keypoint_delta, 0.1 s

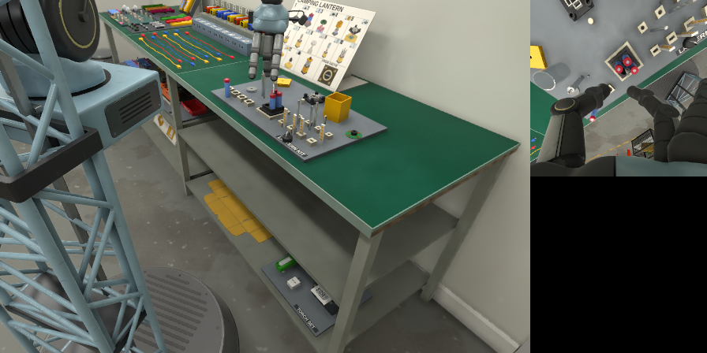R 19 334 1008, -2 100 -2, -14 -2 -99, 28, tips 0 -27 176, 30 126 155, 0 25 178, -30 126 155. Camera 1288, 1 60 80, 100 -2 0

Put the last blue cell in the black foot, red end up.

R449501540498501490502499498t500500500i500500499m500500500r500500499
